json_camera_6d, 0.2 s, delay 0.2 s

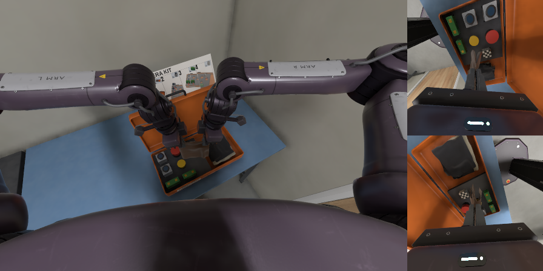R 6 23 564, -20 53 82, 14 85 -52, 3. L -82 31 558, 21 49 85, -12 -85 52, 3. Base. Head -3 58. Camera 725, 0 -52 -85
{"right": {"position": [0.006, 0.023, 0.564], "rotation": [0.969, -0.006, 0.245, 0.136, 0.846, -0.516], "gripper": 0.003}, "left": {"position": [-0.082, 0.031, 0.558], "rotation": [-0.970, 0.213, 0.115, -0.125, -0.847, 0.516], "gripper": 0.003}, "base": [0.000, 0.000, 0.000], "head": [-0.049, 1.019]}

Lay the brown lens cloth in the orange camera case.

{"right": {"position": [0.022, -0.006, 0.592], "rotation": [0.951, -0.087, 0.297, 0.226, 0.851, -0.474], "gripper": 0.003}, "left": {"position": [-0.062, 0.009, 0.582], "rotation": [-0.958, 0.280, 0.067, -0.215, -0.852, 0.478], "gripper": 0.003}, "base": [0.000, 0.000, -0.001], "head": [-0.049, 1.018]}
